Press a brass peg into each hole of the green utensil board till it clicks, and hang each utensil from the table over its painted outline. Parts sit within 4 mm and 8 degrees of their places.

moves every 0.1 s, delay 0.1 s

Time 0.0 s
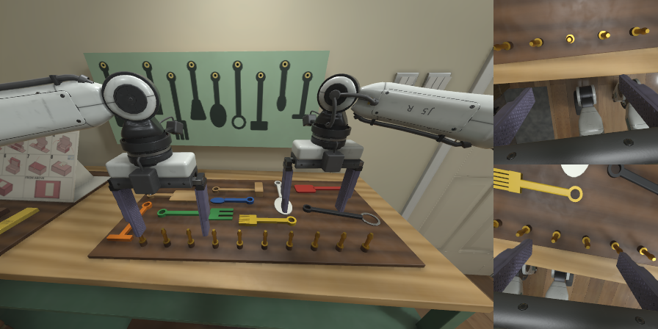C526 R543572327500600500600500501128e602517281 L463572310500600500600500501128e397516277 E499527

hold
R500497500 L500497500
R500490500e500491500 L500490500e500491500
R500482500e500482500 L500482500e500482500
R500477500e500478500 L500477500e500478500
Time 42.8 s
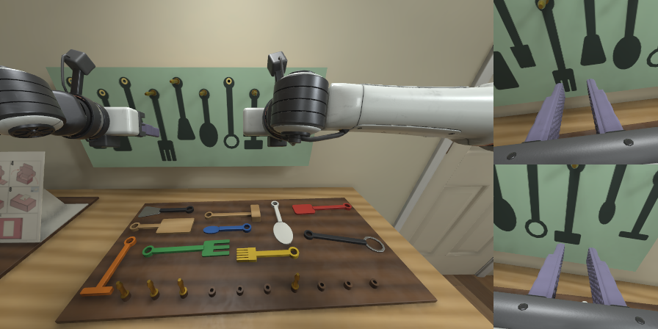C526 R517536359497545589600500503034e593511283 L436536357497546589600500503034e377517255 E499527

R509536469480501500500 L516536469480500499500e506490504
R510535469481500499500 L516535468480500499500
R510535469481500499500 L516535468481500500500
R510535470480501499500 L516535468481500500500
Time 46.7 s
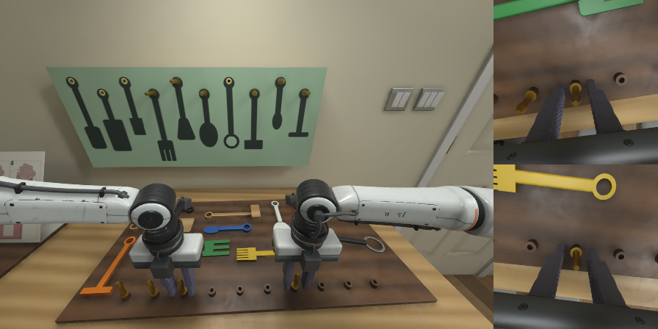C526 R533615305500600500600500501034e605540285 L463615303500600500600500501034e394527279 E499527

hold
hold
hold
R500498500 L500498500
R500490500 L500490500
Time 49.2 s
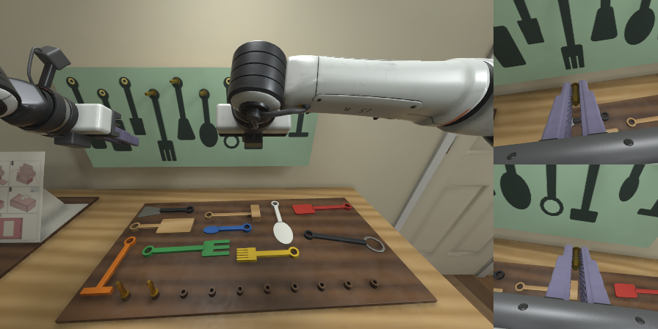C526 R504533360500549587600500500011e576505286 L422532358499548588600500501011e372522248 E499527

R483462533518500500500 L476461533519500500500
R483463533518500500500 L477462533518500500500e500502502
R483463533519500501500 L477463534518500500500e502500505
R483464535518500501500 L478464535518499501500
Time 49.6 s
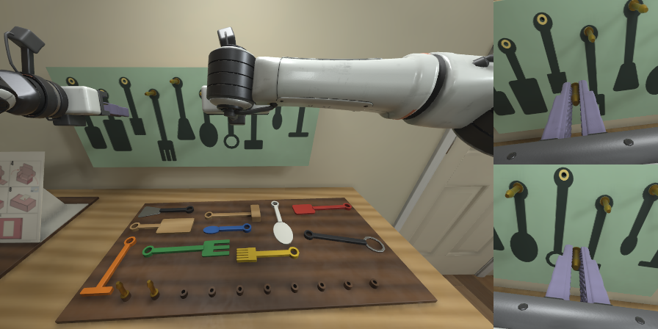C526 R497518373500527596600500500011e569505287 L413518372500526597600499501011e372524248 E499527

R484466536516499500500 L479466536516499501500
R486472535512499500500 L482472534512500500500
R490480531508500500500 L487480531507500499500
R494489522504500500500 L493488522504500500500
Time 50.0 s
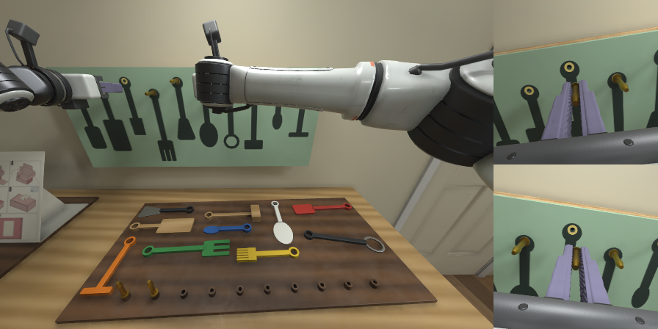C526 R490503388500504600600500500011e558506288 L404503387499503600600500501011e375523254 E499527

R498496513 L498495512
hold
hold
hold
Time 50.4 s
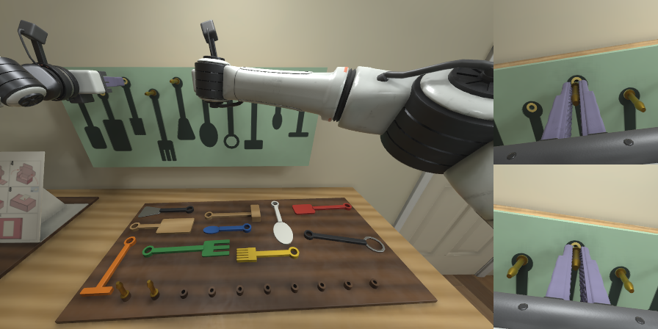C526 R488500395500500600600500500011e552508289 L402500394499500600600500501011e378522259 E499527

hold
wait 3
R500501500
hold
hold
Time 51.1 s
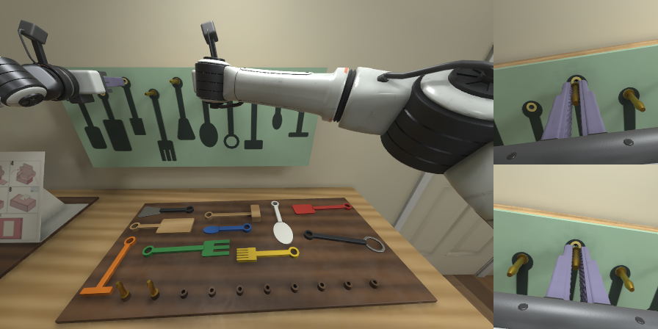C526 R488500395500501600600500500011e552508289 L402500393499500600600500501011e378522259 E499527

hold
R500499501500499500500 L500499501
L501499503
R500499502501499500500 L501499504
R499499502501498500500 L501500503
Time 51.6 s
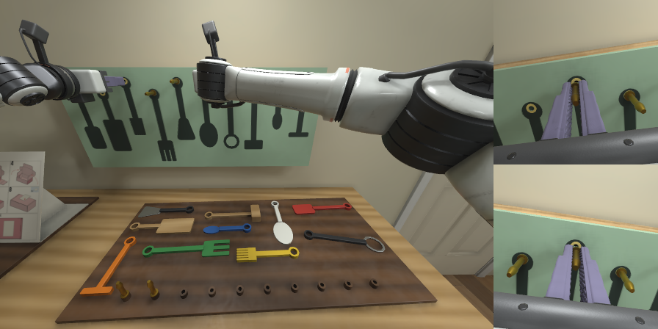C526 R488500395499500600600500501011e553508289 L402500394499500600600500501011e378522259 E499527

R500499504 L501500504
R500499505 L501500505
R499500505 L500500506
R500500505 L499500506
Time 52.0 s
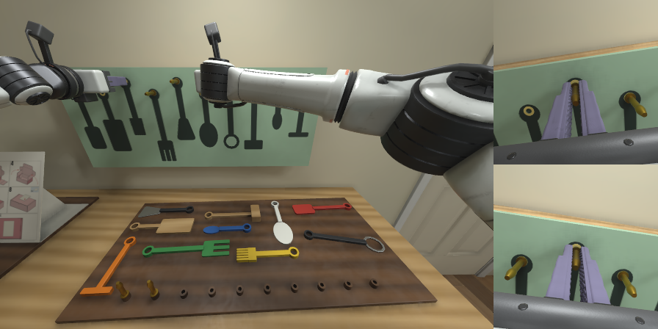C526 R488500397497500600600500503011e553509289 L402500396499500600600500501011e379522261 E499527

R500500504
hold
hold
R500501508 L500502507
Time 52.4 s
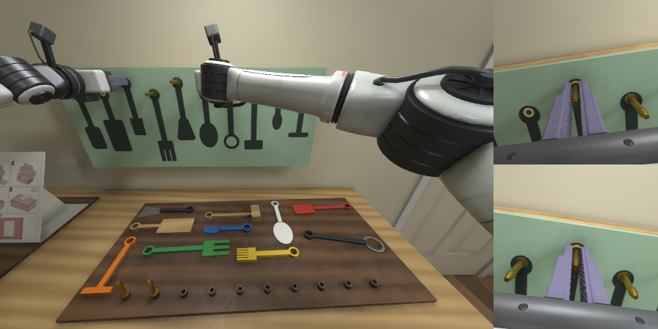C526 R488500398497500600600500503011e552509289 L402500397499500600600500501011e380522262 E499527

R500502512 L500503512e507495508
R500504514 L500504514
R500505516 L500505515
L500506515
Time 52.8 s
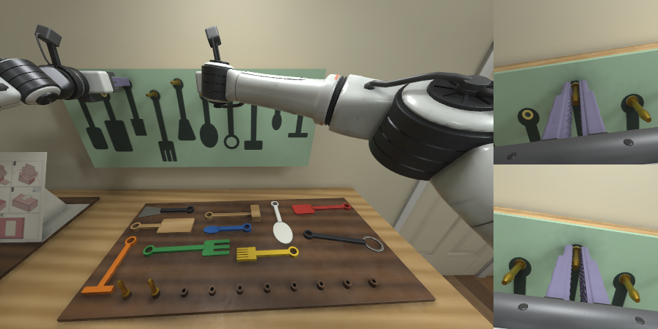C526 R488500401497499600600500503011e549511291 L402499401499499600600500501011e382520265 E499527

R500505510 L500506510
R500503505 L500504504
R500502499 L500502499
R501501497 L500502497
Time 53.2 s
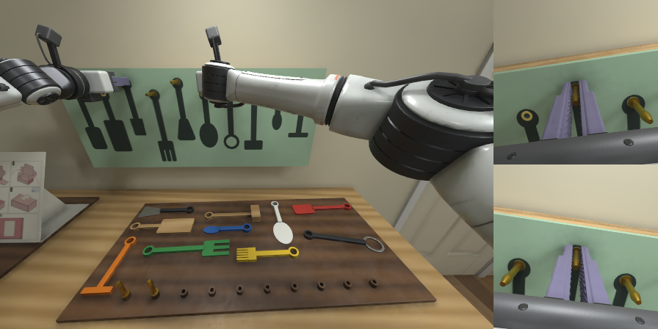C526 R488499400497499600600500503011e551510289 L402499399499499600600500501011e381521263 E499527

R501501496 L500501496
hold
hold
R500500497500501500523 L500500497500500500523
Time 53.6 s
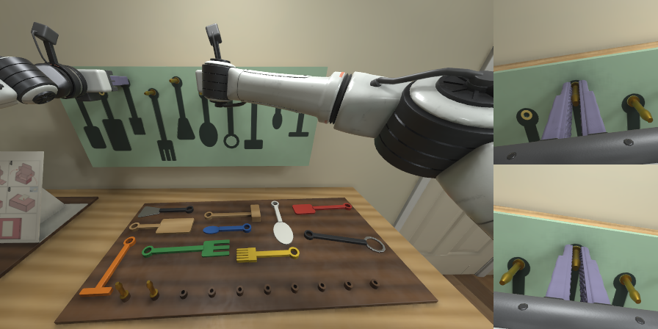C527 R488500399497500600600500503011e551510289 L402500399499500600600500501011e381521262 E499527

hold
L500500496
hold
hold
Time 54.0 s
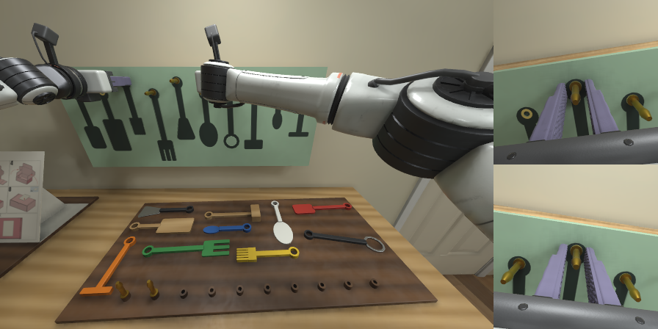C526 R488500399498499600600500502034e551510289 L402499398499499600600500501034e381521262 E499527

hold
R500500498 L500500499
R500499487 L500500488
R502500474 L500500475
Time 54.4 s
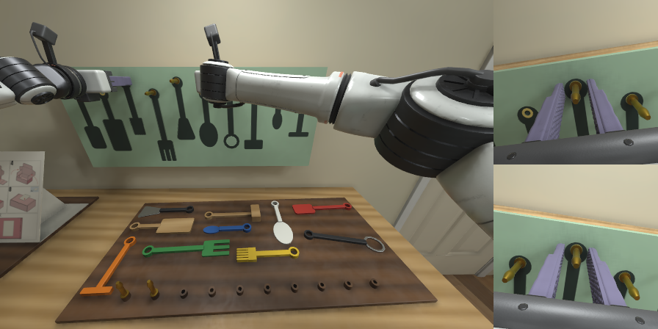C527 R488500398498500600600500502034e551510289 L402500397499500600600500501034e381521261 E499527

R507504463499500500500 L503505463499500500500
R513510457497500500500 L507512457497500499500
R522519459492500500500 L512523459492500500500e486505473
R530526464487500500500 L515532464487500500500
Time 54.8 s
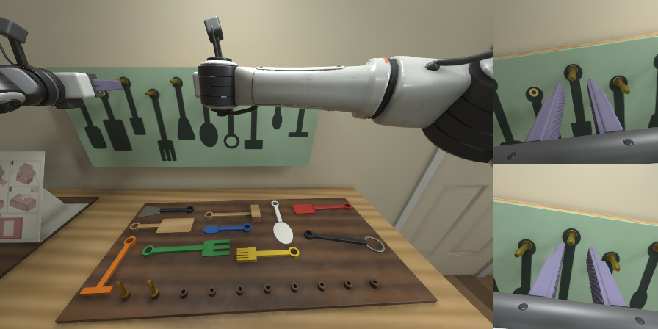C526 R494504379497505600600500503034e566504287 L405505379499505600600500501034e372525249 E499527

R535530467484500500500 L517536468483501500500
R535532468482500499500 L517538470481501500500
R534532468481501499500 L517538470481500500500
R535533469480501499500 L517537470481500500500
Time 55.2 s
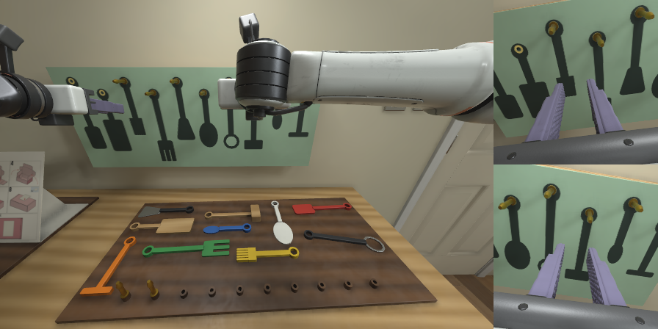C526 R508517364497529596600500503034e583502283 L412521364499530595600500501034e370526244 E499527

R535533469480500499500 L517537471481500499500
R536532468480500499500 L517537471481500499500e502492500
R536532468480500499500 L517536470481500500500
R536532468480501500500 L517536470482500500500
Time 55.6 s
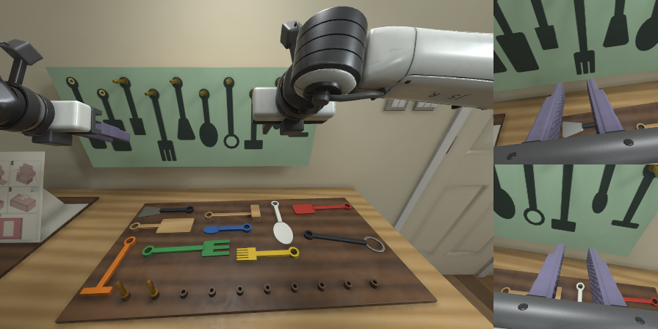C526 R524531350497555583600500503034e598505277 L419537351499556583600500501034e371523243 E499527

R535532468480501500500 L516537471482500500500
R535532467480500499500 L516537471481500500500
R536532467480500499500 L517537470481500499500
R536531467480500499500 L517536470481500499500
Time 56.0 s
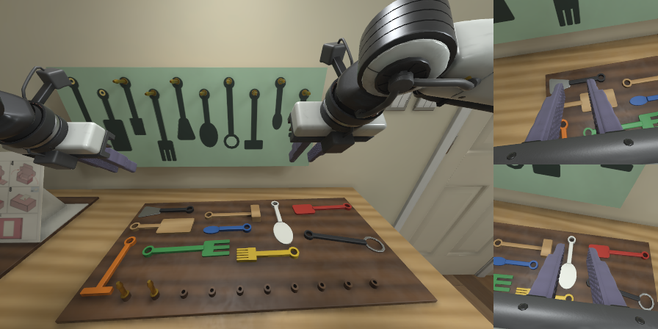C526 R540545336498577564600500503034e611511271 L426554338499576565600500501034e372522247 E499527

R536530467480500499500 L516536470482501500500e506493509
R536530467481500499500 L516536470482501500500
R536530467481500499500 L516535470482500500500
R535530467480500499500 L516536470481500500500
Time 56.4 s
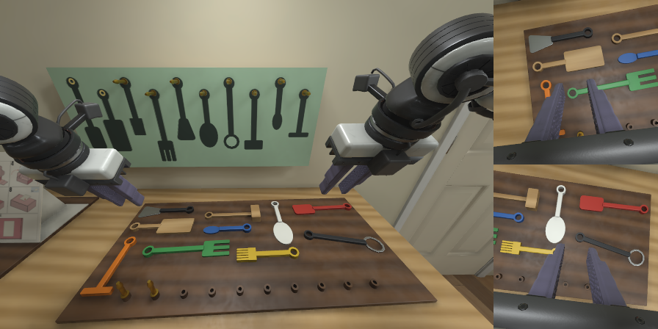C526 R556558321498592540600500503034e622518263 L433570324499591542600500501034e375520251 E499527

R535529467481501499500 L516536470481500499500
R536528467481501499500 L516536471482500499500
R536527467482500499500 L516536471482500500500e510502518
R535527469484500499500 L516537471483500500500e510502517
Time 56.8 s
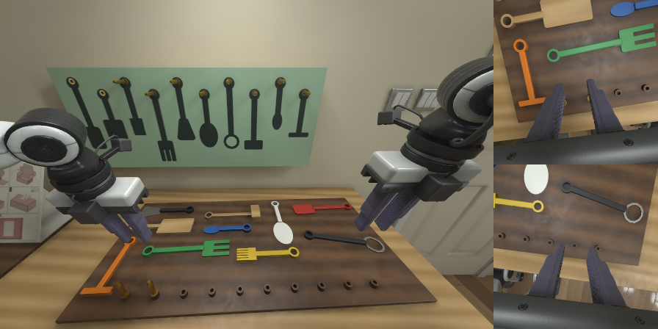C526 R569569308499599516600501503034e628524257 L440584313500598518600500501034e377521257 E499527

R532525472488500499500 L514536475487500499500e508505514
R527520477492500499500 L511532479491500499500
R518513485 L507523487
R510507492 L503513495499500500500
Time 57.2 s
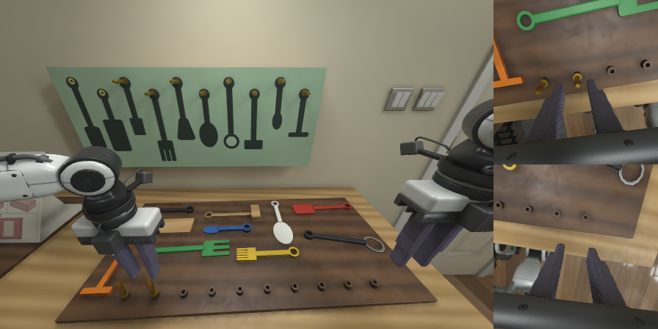C526 R582579297500600500600500503034e634531247 L445598302500600500600500501034e381522263 E499527

R504502497 L501505499
hold
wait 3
R500500501
hold
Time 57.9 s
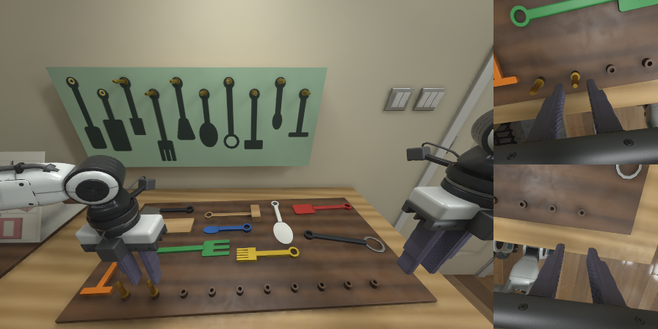C526 R584580295500600500600500503034e635533244 L446600302500600500600500501034e381524264 E499527

hold
hold
L499511500
L499522501
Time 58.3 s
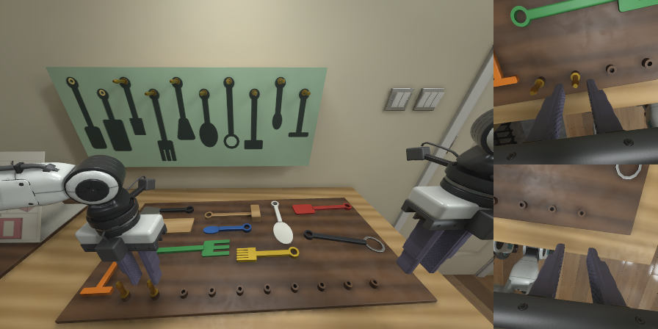C526 R584580295500600500600500503034e635533244 L445602302500600500600500501034e381524264 E499527

L500526501
L500525500
L500520500
L500514500
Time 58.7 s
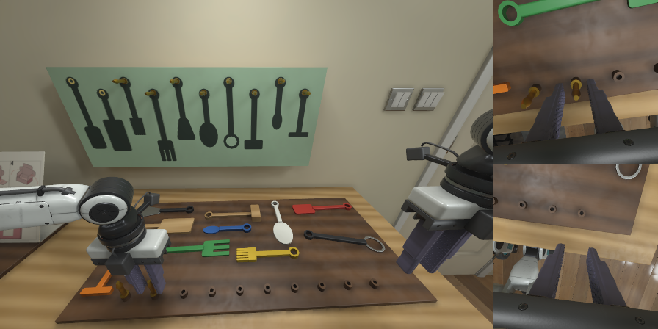C526 R584580295500600500600500503034e635533244 L445612302500600500600500501034e381528266 E499527

L500507500
hold
hold
L500499500500500500466
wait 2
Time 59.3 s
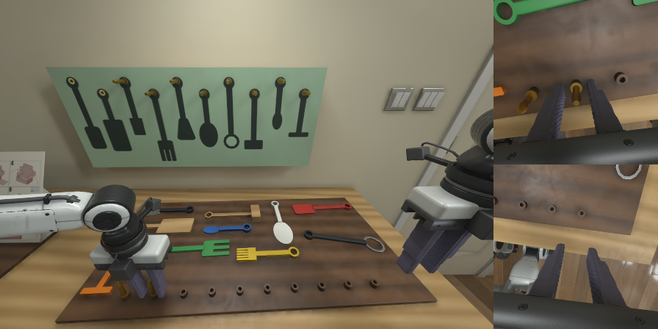C526 R584580295500600500600500503034e635533244 L445615302500600500600500501034e381529266 E499527

hold
hold
hold
L500499500
L500490500e500493498
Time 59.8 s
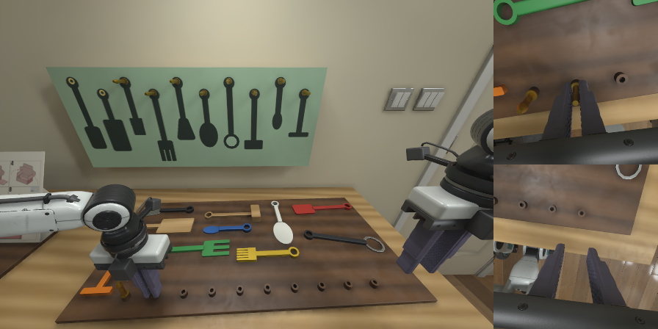C526 R584580295500600500600500503034e635533244 L445614302500600500600500501011e381529266 E499527

L500479501e499489496
L496469505502500500500e497489492
L492463511504500500500e495488488
L486460517508500500500e492489483
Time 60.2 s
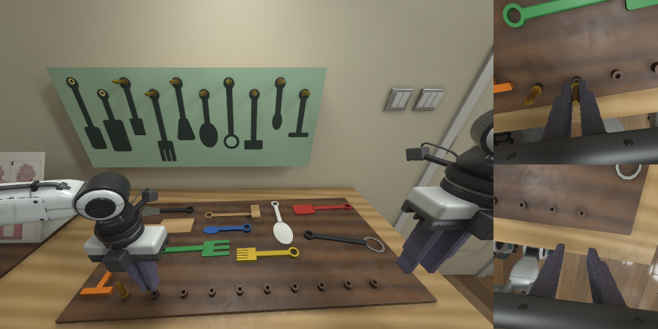C526 R584580295500600500600500503034e635533244 L445606303500600502600500501011e381526264 E499527

L481458524513500500500
L478460528517500501500
L477462530518500501500
R500500500 L476463531518500501500
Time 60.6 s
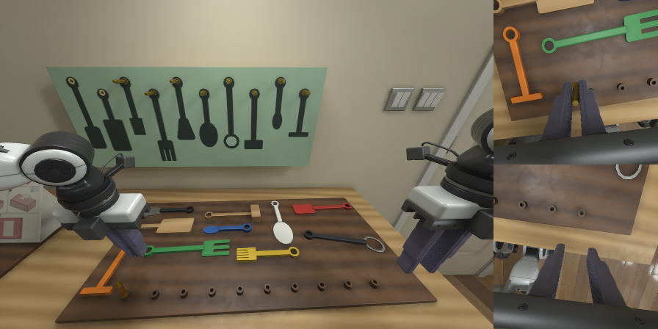C526 R584580295500600500600500503034e635533244 L437588313500598520600500501011e376523255 E499527

L475463532518500500500
L475463532518500500500
L475464532518499501500
L475464533519499501500e493505484
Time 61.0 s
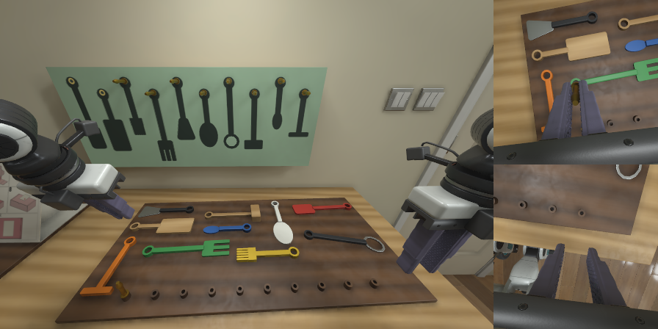C526 R584580295500600500600500503034e635533244 L425569329500587549600500500011e370526245 E499527

L475464533519500500500e494504484
L475465533518500500500
L474465533518500500500
L474465533519500501500
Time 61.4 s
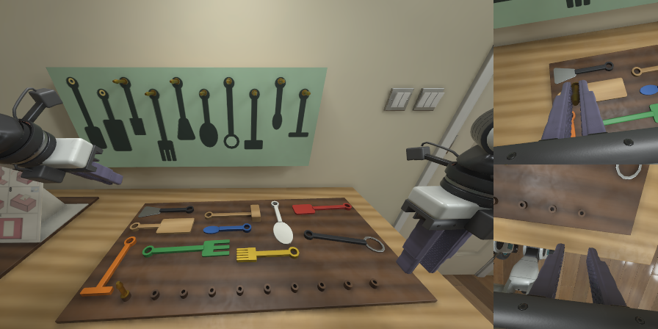C526 R584580295500600500600500503034e635533244 L414554343500571571600500501011e368528239 E499527

L474465533519500501500
L475464533519500500500
L475464533518500500500
L474465533518499500500
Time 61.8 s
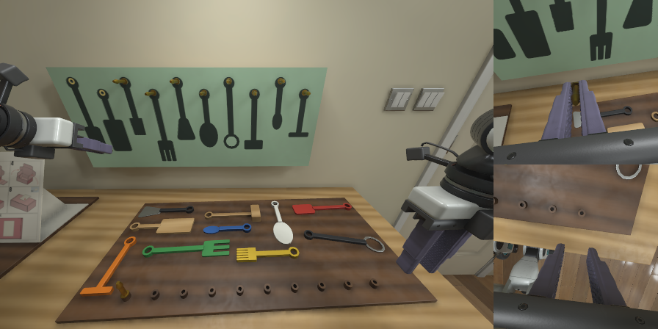C526 R584580295500600500600500503034e635533244 L402538358500548588600500500011e367531238 E499527

L475465533519499500500
L475466533519500500500
L476466534519500500500e503497509
L477467536518500500500
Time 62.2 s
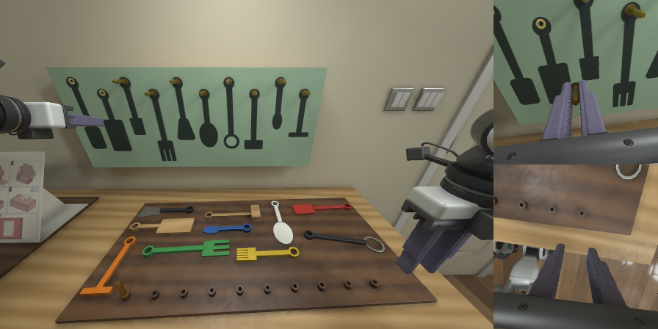C526 R584580295500600500600500503034e635533244 L392525371500526597600500501011e368531239 E499527

L478468536516500501500
L481474535512500500500
L486481531508500500500
L492489522
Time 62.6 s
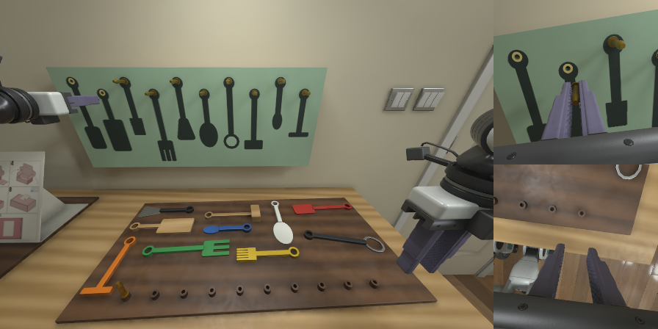C526 R584580295500600500600500503034e635533244 L382510389500502600600500500011e372528250 E499527

L497496513
L500498505500499499500
hold
hold
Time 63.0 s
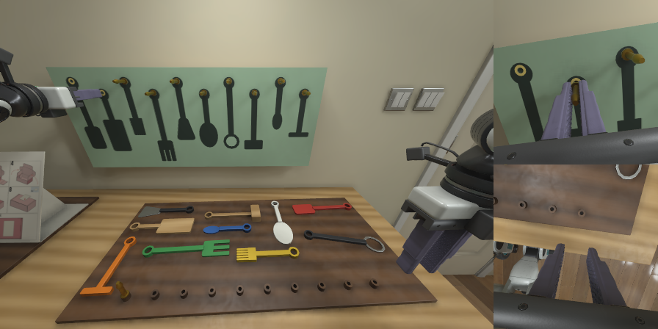C526 R584580295500600500600500503034e635533244 L380508394499500600600500501011e374527253 E499527

L500500500
hold
L500500503
L500500505500499500500
L500501506
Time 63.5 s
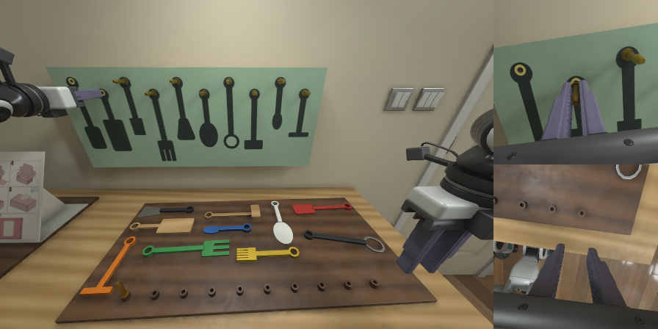C526 R584580295500600500600500503034e635533244 L380509394499500600600500501011e374527255 E499527

L500500506
L500500506
L500500506
Le503495504
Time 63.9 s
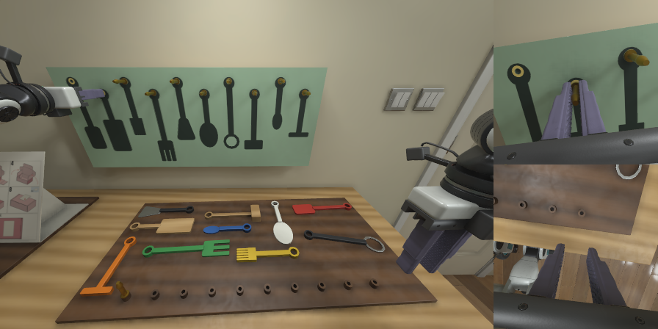C526 R584580295500600500600500503034e635533244 L380508397498500600600500502011e376526256 E499527

hold
hold
hold
L500501507
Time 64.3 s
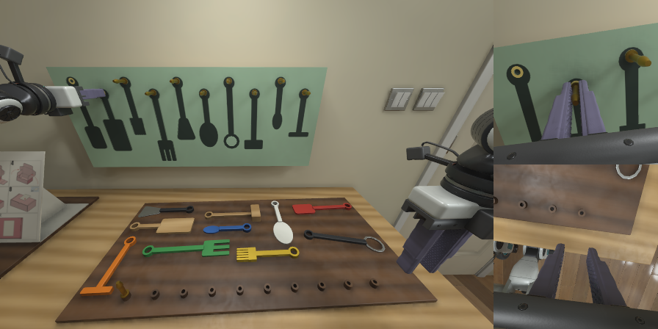C526 R584580295500600500600500503034e635533245 L380508397498500600600500502011e376525257 E499527

L500502512
L500502513
L500504515500499500500
L500504513
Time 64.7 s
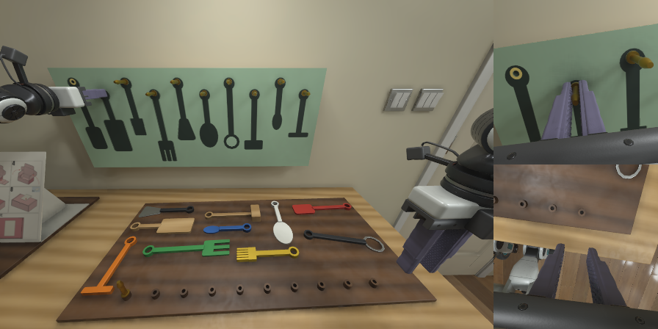C526 R584580296500600501600500503034e635533245 L380508400499500600600500501011e377524259 E499527

L499504511
L499503505
L500502499
L500501497
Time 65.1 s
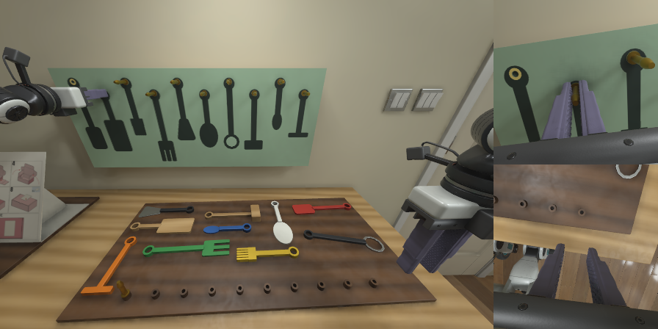C526 R584580295500600500600500503034e635533245 L380508399498499600600500502011e377525258 E499527

L501501497
hold
L500501497
hold
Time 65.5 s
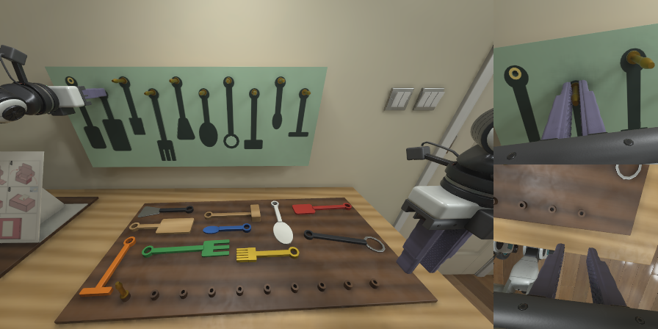C527 R584580295500600500600500503034e635533244 L380508399497499600600500503011e377525258 E499527

hold
L499500496500500500523
L500500497
hold
hold
